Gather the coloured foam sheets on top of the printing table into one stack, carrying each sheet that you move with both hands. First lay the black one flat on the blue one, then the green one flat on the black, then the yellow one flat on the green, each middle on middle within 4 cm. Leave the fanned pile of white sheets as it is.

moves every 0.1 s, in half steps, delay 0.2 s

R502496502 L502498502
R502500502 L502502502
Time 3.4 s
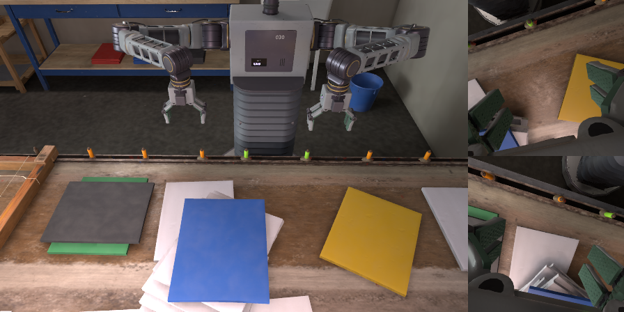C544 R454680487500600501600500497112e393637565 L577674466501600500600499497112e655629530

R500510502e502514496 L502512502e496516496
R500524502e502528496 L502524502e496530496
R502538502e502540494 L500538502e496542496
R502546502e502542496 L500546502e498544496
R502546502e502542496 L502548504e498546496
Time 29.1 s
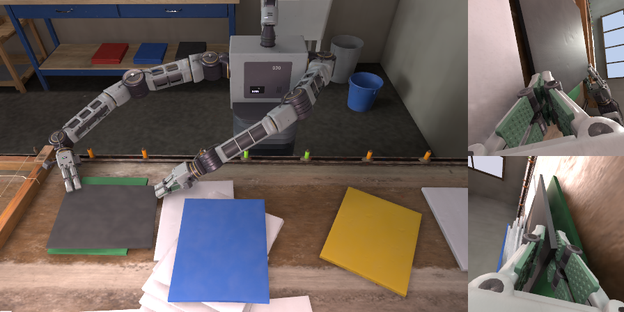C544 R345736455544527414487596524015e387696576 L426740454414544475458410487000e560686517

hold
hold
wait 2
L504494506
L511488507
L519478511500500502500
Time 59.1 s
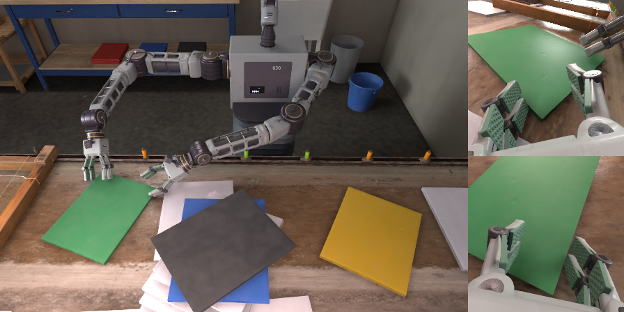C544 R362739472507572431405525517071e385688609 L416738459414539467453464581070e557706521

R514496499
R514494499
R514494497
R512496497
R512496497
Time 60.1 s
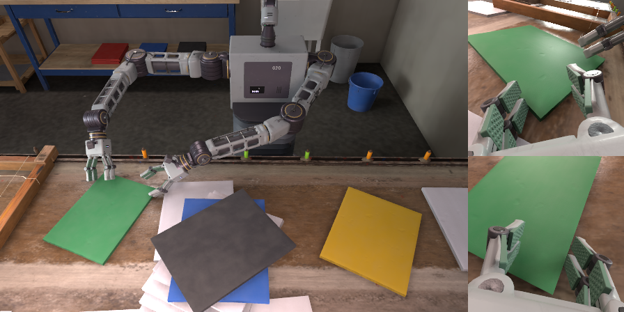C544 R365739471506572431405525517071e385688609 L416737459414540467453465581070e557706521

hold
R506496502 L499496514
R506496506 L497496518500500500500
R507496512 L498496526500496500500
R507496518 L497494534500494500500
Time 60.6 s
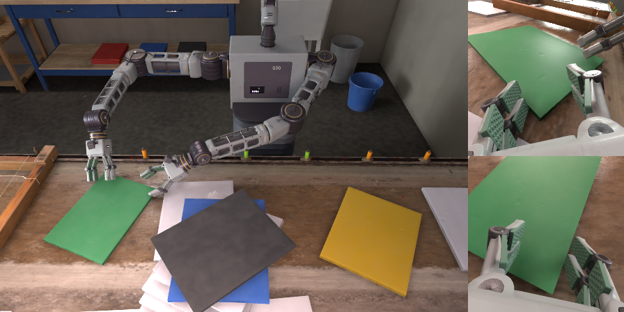C544 R365739471507572431405525517071e385688609 L416737459414539467453465581070e557706521

R510496523 L497494542502494500500
R512494525 L497494546502492500500
R514494527 L498496550502492500500
R514496527 L498496552502492500500
R516498527 L502496550502490500500
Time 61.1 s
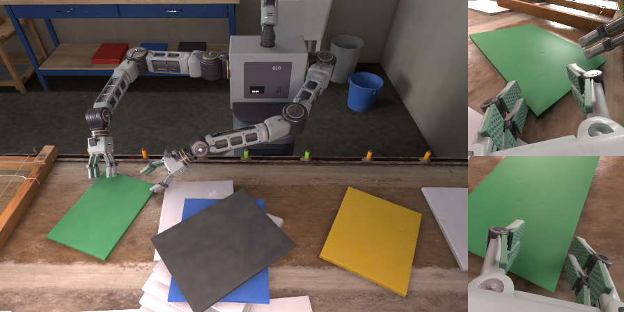C544 R366739476506572431405525517071e385687614 L415737466417541462447466578070e559706520

R518498527 L503496546502490500500
R518496523 L505496542502494500500
R517496519 L505496538502496500500
R515498513 L502494526502496502500
R511500507 L499496516
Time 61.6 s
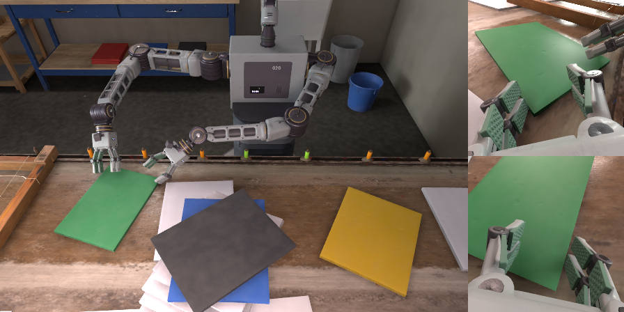C544 R368739483506572431405524517071e387687620 L417738476423544454439467572070e561710520

R508502503
hold
R506502502
hold
hold
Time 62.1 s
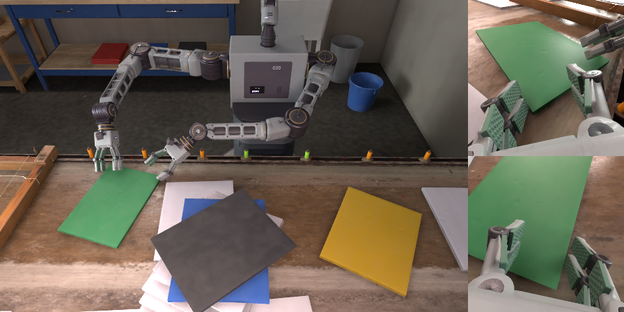C544 R369739484506572431405525517071e387686622 L418738479424544452437467570070e562711520

hold
R500498502 L506496504502502500500
R492496505 L514496501502506500500
R484494505 L522494496502506500500
R482492505e498508496 L523492492502506498500
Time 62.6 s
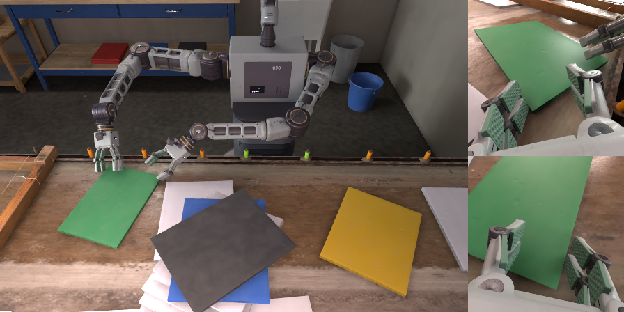C544 R369740484507572431405525517070e387686622 L418738480423544454438466571069e562711520

R486492503e498510494 L515486491502506498500
R490494501 L509484485
R494496496 L501488480502504498500
R497496492 L496494472502506498500
R501496490 L492496471502506498500
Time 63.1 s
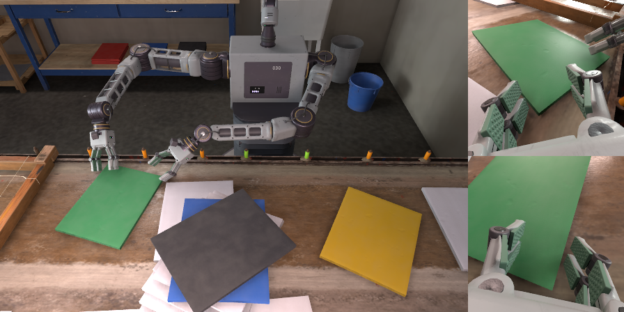C544 R365739485507572431405526517070e387688622 L422736476422546458441466573069e567709517

R503498492 L490500475502506498500
R506498496 L491502487
R508498497 L494504498
R510496499 L496502504500500500500
R510496499 L496500504
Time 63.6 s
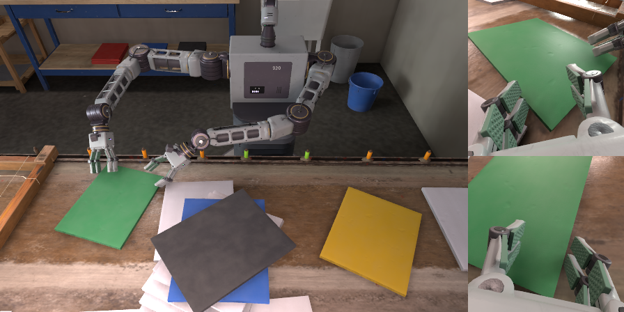C544 R365739482507572431405526517070e386688620 L419736470421548462443466575069e562705518

R510496499 L494500504
R510498497 L494500506
R510498497 L492500507
R512498497 L490500507
R512498497 L490502507
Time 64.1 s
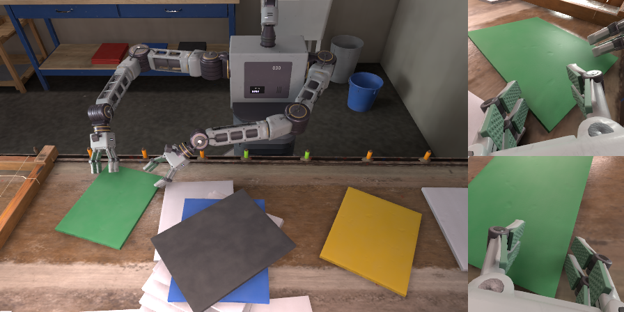C544 R366739482507572431405525517071e386687619 L418737470422549461443467575070e561705518

R514498497 L491502509
R514498497 L489502509
R514498497
R514496497 L489502509
R514496497
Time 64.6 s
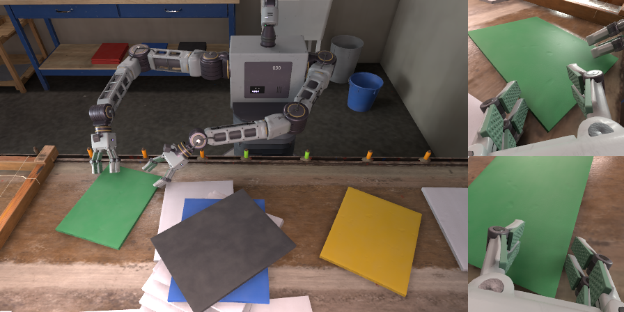C544 R367739482506572431405524517072e386687619 L417737470422549461442467575071e559705519

L491500509
L492500507502504504500
L492500507
hold
hold
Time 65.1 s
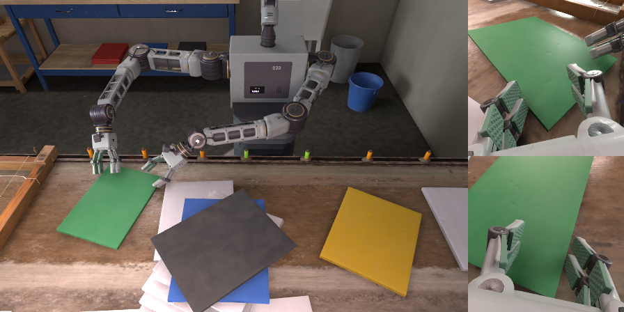C544 R368739481506572431405524517071e386687619 L416737470422549461442467575070e559704520

L498500506
L500500506
L502500504
L504500504
hold
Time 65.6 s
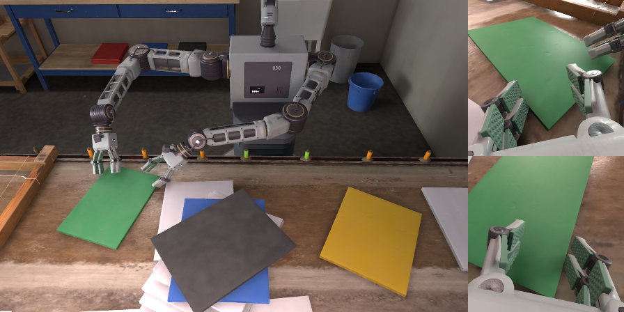C544 R368739481507572431405525517071e386687619 L416737470421549462443467575070e559705520

hold
L498496506
L494496506
R508494499 L494494506
R508492499 L492490507
R510488499 L492486507
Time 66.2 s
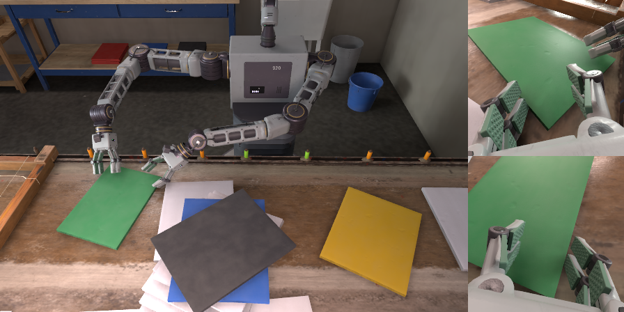C544 R368739481507572431405525517071e386687619 L416738470421549462443466575070e559705520

R510484501 L493482509
R512478501 L495478510
R512474501 L495474510
R514470501 L495468512
R512466503 L495464514
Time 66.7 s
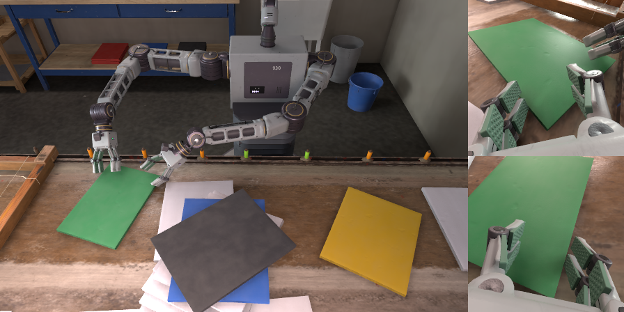C544 R368737481506572431405525517071e386687619 L415735471422549462442466575070e558703520

R515462507 L495460518498500504500
R515460511 L498460520
R517454513 L498456524
R517454517 L498452528500500506500
R520458523e505508516 L499456536498500506500e504488498
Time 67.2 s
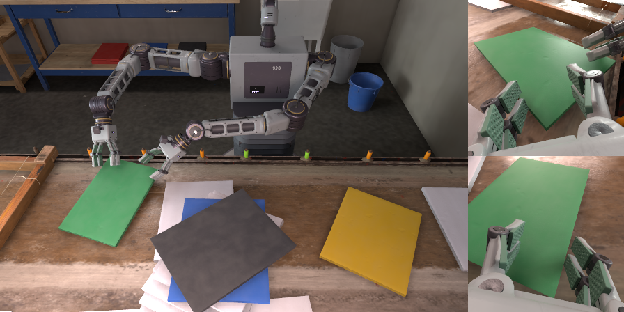C544 R370729483506572431405525517071e387686622 L415727473422549461442467574071e559700519

R522466530 L501466544498500506500e504490496
R525476542 L506476558497498508500
R528488552 L509486568497496508500
R528492558 L510490573497496508500
R521494563 L515494565497494508500
